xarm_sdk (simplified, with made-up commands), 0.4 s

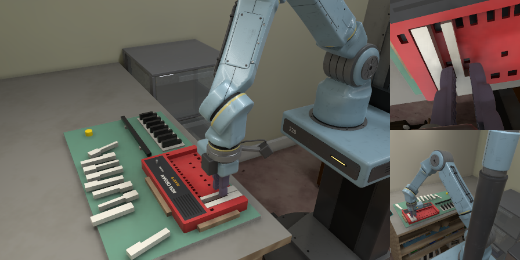R 551 144 48, 0 -1 -100, 2 -100 1, 14. Base. Camera 855 626 514, -39 -78 -49, -90 44 0
arm.set_servo_cartesian([550.5, 144.3, 48.2, 179.5, 0.3, 1.1])
arm.set_gripper_position(167)
base.move(0.0, 0.0, 0.0)

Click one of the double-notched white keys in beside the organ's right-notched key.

arm.set_servo_cartesian([553.8, 139.6, 56.7, 178.8, 0.1, 1.1])
base.move(0.0, 0.1, 0.0)
